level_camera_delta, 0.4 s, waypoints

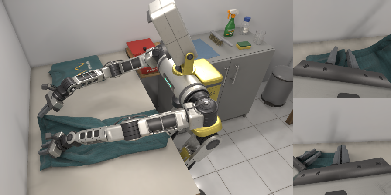R -539 853 802, -71 56 -43, -52 0 85, 2. L -506 935 647, -87 48 7, 8 0 100, 29. Base. Camera 1748, -1 68 73, 100 1 0

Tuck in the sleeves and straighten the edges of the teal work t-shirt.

R500500500500499500499 L503486500500500500504 B499500500
